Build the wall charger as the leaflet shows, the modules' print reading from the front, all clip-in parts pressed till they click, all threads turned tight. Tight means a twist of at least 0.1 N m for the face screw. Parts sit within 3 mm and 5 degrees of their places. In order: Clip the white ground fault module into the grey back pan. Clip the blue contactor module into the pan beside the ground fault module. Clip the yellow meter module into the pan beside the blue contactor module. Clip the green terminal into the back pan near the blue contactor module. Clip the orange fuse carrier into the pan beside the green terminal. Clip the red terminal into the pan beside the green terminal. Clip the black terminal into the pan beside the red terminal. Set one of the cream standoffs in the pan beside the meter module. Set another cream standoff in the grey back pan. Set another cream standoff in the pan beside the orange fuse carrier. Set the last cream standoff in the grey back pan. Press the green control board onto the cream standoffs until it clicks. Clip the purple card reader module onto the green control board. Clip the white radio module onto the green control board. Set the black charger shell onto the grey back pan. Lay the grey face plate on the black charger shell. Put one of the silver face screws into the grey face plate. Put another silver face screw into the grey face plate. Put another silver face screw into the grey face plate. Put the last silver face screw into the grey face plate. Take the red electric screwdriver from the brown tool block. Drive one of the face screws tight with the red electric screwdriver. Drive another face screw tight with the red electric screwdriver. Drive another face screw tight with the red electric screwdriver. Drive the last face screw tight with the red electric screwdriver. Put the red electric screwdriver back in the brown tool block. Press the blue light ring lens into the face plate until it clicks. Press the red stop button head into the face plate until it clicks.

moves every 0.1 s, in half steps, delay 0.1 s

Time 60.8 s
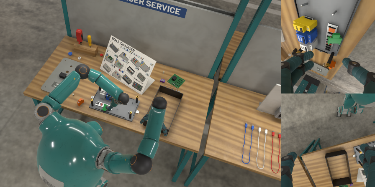C555 R552834422500600499416501554126t500425646i512574647m488574647e531786351 L483902507456580540479534408059t500539645i512462646m488462647e446826508

hold
L500518500
L500536497
L498554499499500502500
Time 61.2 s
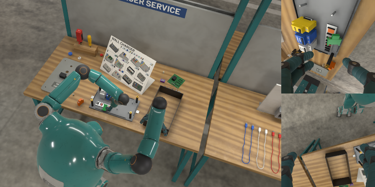C555 R552834422500600499416501554126t500425646i512574647m488574647e531786351 L483905506455580540479534408059t500539645i512462646m488462647e446827508

L499564502
L491568506
L487560511500500500500
L485544511
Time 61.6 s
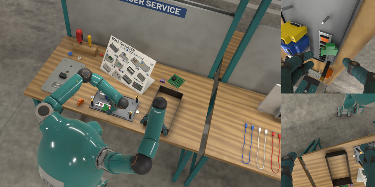C555 R552834422500600499416501554126t500425646i512574647m488574647e531786351 L482919507455580539479533408059t500539645i512462646m488462647e448835509

L489526509
L493512507
hold
hold
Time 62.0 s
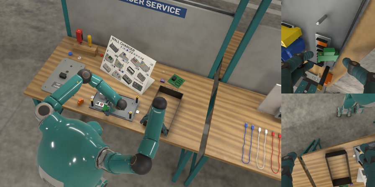C555 R552834422500600499416501554126t500425646i512574647m488574647e531786351 L480924509454580539479533408059t500539645i512462646m488462647e447839510

hold
L500500500
L499504502498500499500
L496506502498500496500
L495508504
L495510504
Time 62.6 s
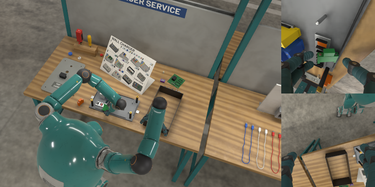C555 R552834422500600499416501554126t500425646i512574647m488574647e531786351 L479925509456581539479533408059t500539645i512462646m488462647e446840511

L495510504
L497508505
L497506505
L498506503
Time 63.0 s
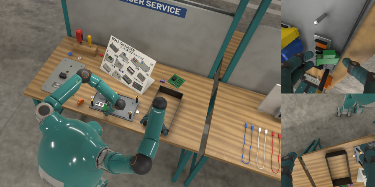C555 R552834422500600499416501554126t500425646i512574647m488574647e531786351 L478927510456581539479533408059t500539645i512462646m488462647e445841512

L497504500
L499502502
hold
hold
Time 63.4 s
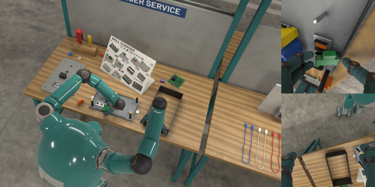C555 R552834422500600499416501554126t500425646i512574647m488574647e531786351 L478927511456581539479533408059t500539645i512462646m488462647e445841512

hold
L498502499t500492500i500508500m500509500
L497502500t500498500i500501500m500502500
Lt500493499i500506499m500506499
Lt500495500i500505500m500505500
Li500505500
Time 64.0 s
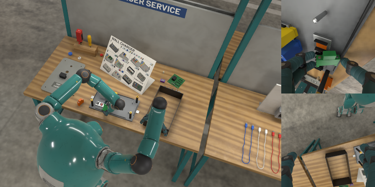C555 R552834422500600499416501554126t500425646i512574647m488574647e531786351 L478928511456581539479533408051t500535645i512466646m488467647e445841512

Lt500501500i500504500m500501500
Lt500497499i500502499m500503499
L500500500t500490498i500507499m500508498
L500490500t500483496i500511498m500512497
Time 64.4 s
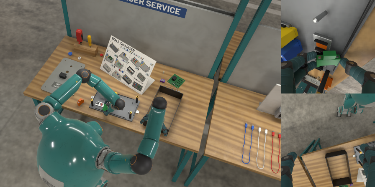C555 R552834422500600499416501554126t500425646i512574647m488574647e531786351 L478928511456581539479533408046t500532645i512469646m488469647e445841512

L500480500t500483496i500512498m500512498
L500474500t500483495i500513497m500513497
L500474500m500513497
L500478500t500486496i500512497m500512497
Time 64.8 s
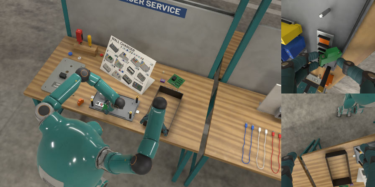C555 R552834422500600499416501554126t500425646i512574647m488574647e531786351 L478923511456581539479533408026t500520643i512477645m488477645e444839512

L500482500t500510504i500495502m500494502
L500490500i500492503m500492503
hold
hold
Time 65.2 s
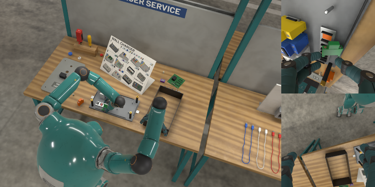C555 R552834422500600499416501554126t500425646i512574647m488574647e531786351 L478920511456581539479533408031t500524645i512476646m488476646e443836512

L500500500
L500502497501500498500
L496504495504500498500
L495506494506500499500
L496506492506500499500
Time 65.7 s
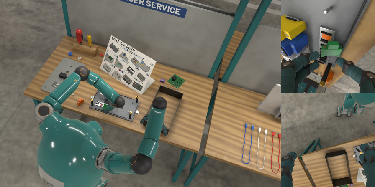C555 R552834422500600499416501554126t500425646i512574647m488574647e531786351 L477921511457581540480534408036t500527645i512474646m488475646e443836512

L497504493506500499500
L497504493506500499500
L496506492504500498500
L496506492504500498500
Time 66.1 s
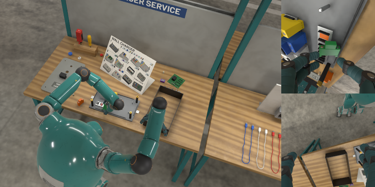C555 R552834422500600499416501554126t500425646i512574647m488574647e531786351 L477922509457579543480538410036t500527645i512474646m488475646e444837512

L498506496504500498500
L498508499
L499508502
L500508503
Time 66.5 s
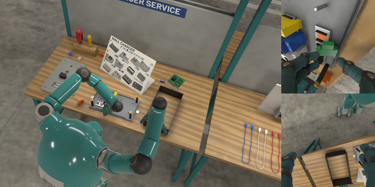C555 R552834422500600499416501554126t500425646i512574647m488574647e531786351 L476923508458579545480541411036t500527645i512474646m488475646e445837511

L502506504
L500506503
L502504501
L502504501
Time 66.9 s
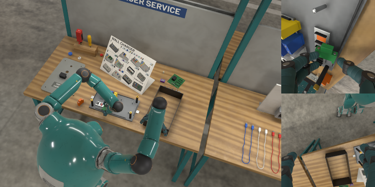C555 R552834422500600499416501554126t500425646i512574647m488574647e531786351 L476925509458579545480541411036t500527645i512474646m488475646e445838511

L500502500
hold
hold
L500500500i500501500
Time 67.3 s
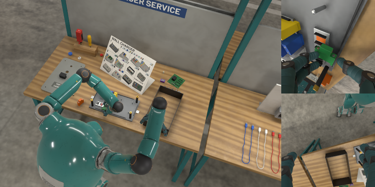C555 R552834422500600499416501554126t500425646i512574647m488574647e531786351 L476925509458579546480541411036t500527645i512473646m488475646e445838511

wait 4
Li500502500
Lt500498500i500503500m500502500
L500500503t500497500
L499500504t500491498i500507499m500506499
L501500506t500485495i500511497m500511497
L501500506t500501500i500501500m500500501
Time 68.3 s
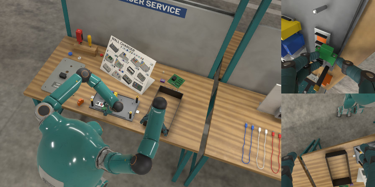C555 R552834422500600499416501554126t500425646i512574647m488574647e531786351 L476925509458579545480541411031t500524645i512475647m488477646e445838511

L503502507m500497501
L501502508t500508503
L501502508t500504501
L503502510t500501500i500499501
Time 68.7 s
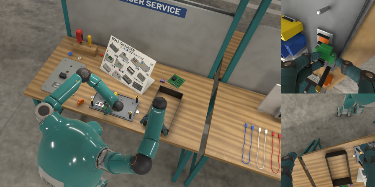C555 R552834422500600499416501554126t500425646i512574647m488574647e531786351 L477924510458579545480541411029t500524645i512477646m488478646e445838512

L504502508m500499500
L503502507
hold
L499502504
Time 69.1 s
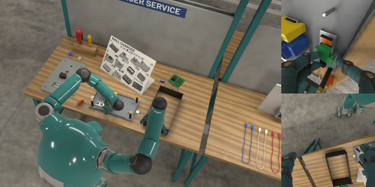C555 R552834422500600499416501554126t500425646i512574647m488574647e531786351 L477924512458579546480541411031t500525645i512476647m488477647e445838512

L499500502
hold
L500496497
L498492496
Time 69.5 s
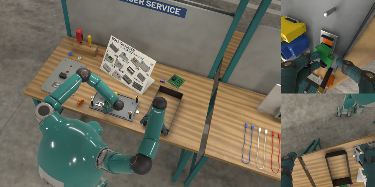C555 R552834422500600499416501554126t500425646i512574647m488574647e531786351 L477924512458579545480541411032t500525645i512476647m488476647e445838512

hold
hold
hold
Lt500507500i500493500m500493500
Lt500512500i500488500m500488500
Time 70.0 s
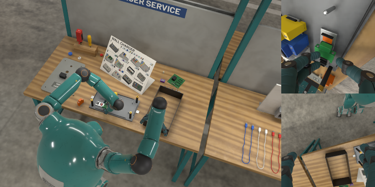C555 R552834422500600499416501554126t500425646i512574647m488574647e531786351 L477923512458579545480541411032t500525645i512476647m488476647e444838512

hold
hold
hold
hold
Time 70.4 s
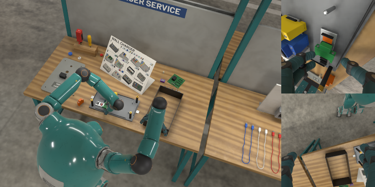C555 R552834422500600499416501554126t500425646i512574647m488574647e531786351 L477923512458579545480541411053t500536645i512465647m488466647e444838512

Lm500499500
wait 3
L502500501
L501500506
L500500510
L502500511
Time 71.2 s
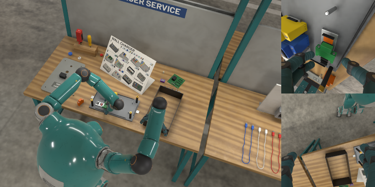C555 R552834422500600499416501554126t500425646i512574647m488574647e531786351 L477923513458579545480541411055t500537645i512464647m488464647e444838512

L502500511
L502500511
L500502510494502501500
L501506506483506503500
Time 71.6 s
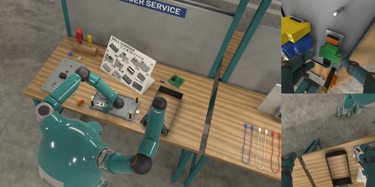C555 R552834422500600499416501554126t500425646i512574647m488574647e531786351 L477923515458579545480540411055t500537645i512464647m488464647e444838512

L502508504477508505500
L500508503475508504500
L500508503475508504500
L500510503475510504500
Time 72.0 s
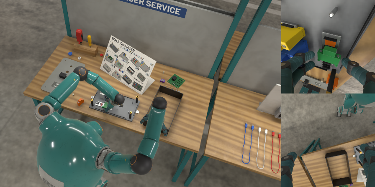C555 R552834422500600499416501554126t500425646i512574647m488574647e531786351 L477925516458584533474524406055t500537645i512464647m488464647e440839515

L500510503474510506500
L502510504474508506500
L502506504480506503500
L499504502
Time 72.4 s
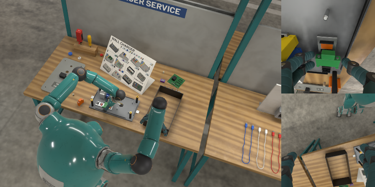C555 R552834422500600499416501554126t500425646i512574647m488574647e531786351 L478928516456588519467504406055t500537645i512464647m488464647e438843517

L500500500
L500500500500500500500
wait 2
Lt500495500i500505500m500505500
hold
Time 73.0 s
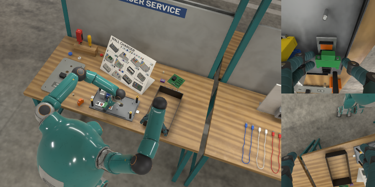C555 R552834422500600499416501554126t500425646i512574647m488574647e531786351 L478928516456588518466502406055t500537645i512464647m488464647e437843517

Li500505500m500505500
Lt500495500i500506500m500505500
Lt500495500i500506500m500505500
Lt500499500i500501500m500501500
Lt500494499i500505499m500504499
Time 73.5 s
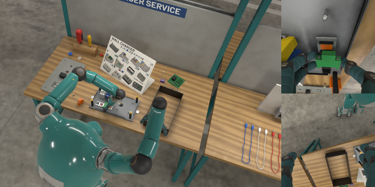C555 R552834422500600499416501554126t500425646i512574647m488574647e531786351 L478928516456588518466502406045t500532646i512470647m488470647e437843517

Lt500488497i500509497m500509498
Lt500484495i500512496m500512497
Li500512497
Lt500484495i500513497m500512497
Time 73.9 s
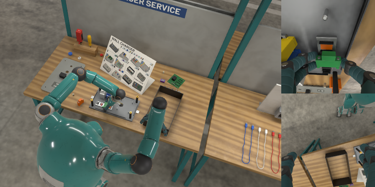C555 R552834422500600499416501554126t500425646i512574647m488574647e531786351 L478928516456588518466502406043t500531645i512471646m488471646e437843517

Lt500484496
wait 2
L500492497
L499476494
L499466494
L498466496
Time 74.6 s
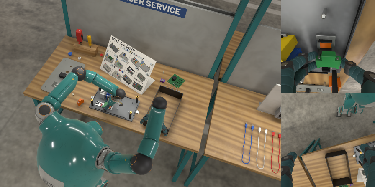C555 R552834422500600499416501554126t500425646i512574647m488574647e531786351 L478925516457588518466502406043t500530645i512471646m488471646e437842517

L497476498
hold
hold
L501500498
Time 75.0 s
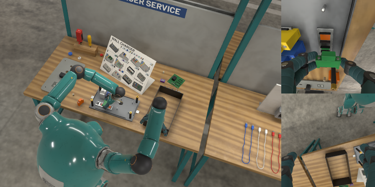C555 R552834422500600499416501554126t500425646i512574647m488574647e531786351 L477920515457588518466502406043t500530645i512471646m488471646e436839517

hold
hold
L499482502498498499500
L498462503498492496500
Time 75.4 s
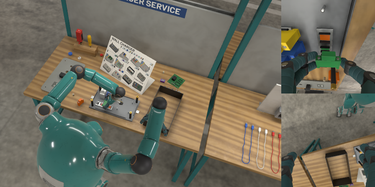C555 R552834422500600499416501554126t500425646i512574647m488574647e531786351 L477920515456588518466502406043t500530645i512471646m488471646e436839517

L492444511498480489500
L482440522496470482500
L472448532494464478500
L468464538496464478500
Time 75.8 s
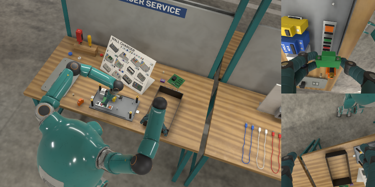C555 R552834422500600499416501554126t500425646i512574647m488574647e531786351 L476909517462592510480503402043t500530645i512471646m488471646e427832520

L465476542499462477500e417480517
L466486540499462477500e416484514
L466492540502462477500
L466500537504462478500
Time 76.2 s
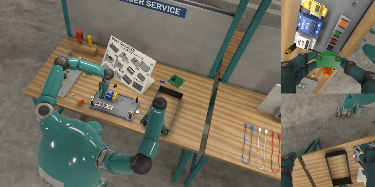C555 R552834422500600499416501554126t500425646i512574647m488574647e531786351 L468903525478598500509502400043t500530645i512471646m488471646e409828524

L469496537505462476500
L467500536506462477500
L468500534508464479500
L470500532511464478500
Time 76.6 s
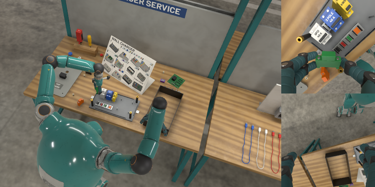C555 R552834422500600499416501554126t500425646i512574647m488574647e531786351 L461903533495600500538502407043t500530645i512471646m488471646e392828525

L472500532512462479500
L472500529514462480500
L472500529516462482500
L473500530514464483500
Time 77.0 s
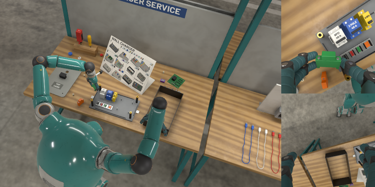C555 R552834422500600499416501554126t500425646i512574647m488574647e531786351 L455903541510599511563502422043t500530645i512471646m488471646e378828523

L473502530516464484500
L473502530518462486500e468494487
L473500527519462487500
L475500529521462488500
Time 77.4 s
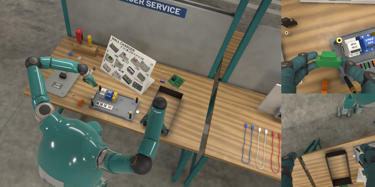C555 R552834422500600499416501554126t500425646i512574647m488574647e531786351 L449904548516595527582502443043t500530645i512471646m488471646e369827520

L475502529521462488500
L473502530521462491500
L472502532522462494500
L475502531523462495500
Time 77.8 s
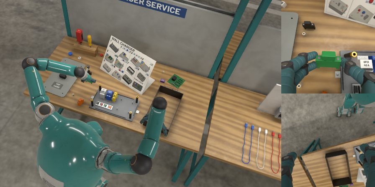C555 R552834422500600499416501554126t500425646i512574647m488574647e531786351 L443904555513588546595502470043t500530645i512471646m488471646e365828518

L475504531522462496500
L474508533524462497500
L473514535524462500500
L474522533523462502500e539520518
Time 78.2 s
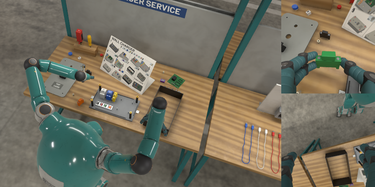C555 R552834422500600499416501554126t500425646i512574647m488574647e531786351 L437904562500577563600501498043t500530645i512471646m488471646e368831520

L478530531523462502500e549524521
L480540528524462505500
L485552521523462506500
L491560516521462508500
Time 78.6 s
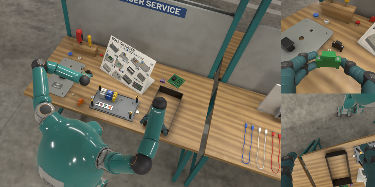C555 R552834422500600499416501554126t500425646i512574647m488574647e531786351 L431910569479565573596501527043t500530645i512471646m488471646e378838525

L497564508519466508500
L500560503517472507500
L500548500511484505500
L500534500503494502500
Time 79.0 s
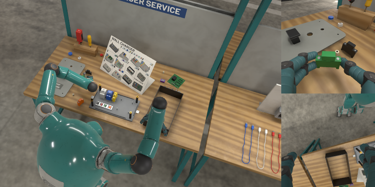C555 R552834422500600499416501554126t500425646i512574647m488574647e531786351 L429923571456552574586501551043t500530645i512471646m488471646e393851528

L500516500
hold
hold
hold
L500504500
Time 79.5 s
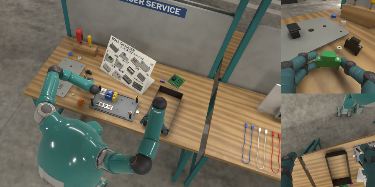C555 R552834422500600499416501554126t500425646i512574647m488574647e531786351 L429928571453550573585501553043t500530645i512471646m488471646e396855528

L500510500
L500512500
L500510500
L500506500
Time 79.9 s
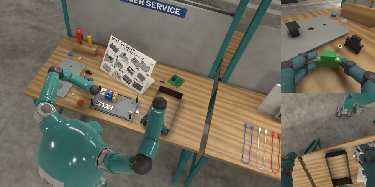C555 R552834422500600499416501554126t500425646i512574647m488574647e531786351 L429930571453550573585501553043t500530645i512471646m488471646e396856528

L500506500i500512498m500513497
L500506500
L500508500
L500508500
